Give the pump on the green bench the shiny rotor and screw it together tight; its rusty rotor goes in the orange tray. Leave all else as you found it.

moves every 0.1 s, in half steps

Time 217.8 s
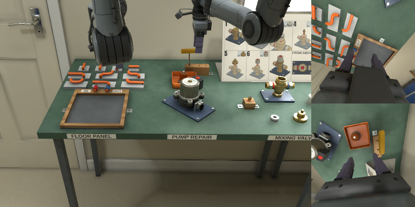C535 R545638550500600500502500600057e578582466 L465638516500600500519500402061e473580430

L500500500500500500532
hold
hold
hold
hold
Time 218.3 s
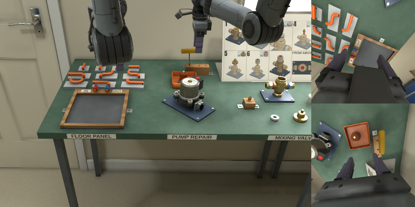C535 R545638550500600500502500600057e578582466 L465638516500600500519500402093e473580430

hold
hold
hold
hold
hold
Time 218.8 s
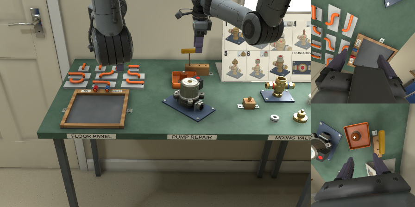C535 R545638550500600500502500600057e578582466 L465638516500600500519500402093e473580430

done
